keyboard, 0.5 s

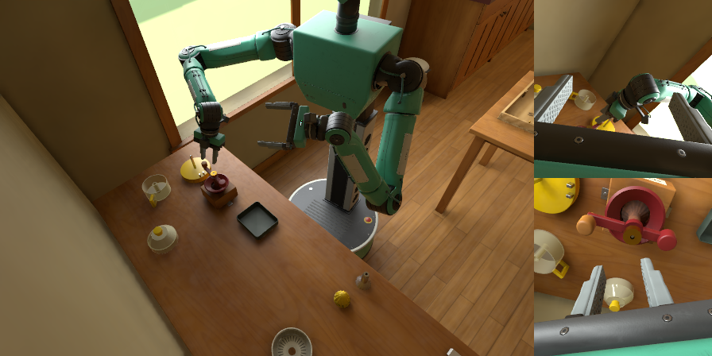R -302 892 889, -22 97 -13, 90 15 -41, 40. L -50 606 728, -96 7 27, 22 -41 88, 110. Base. Camera 1126, -6 76 65, 100 8 0

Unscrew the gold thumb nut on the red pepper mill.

R> d6 f17 s8 k3 e3 l3
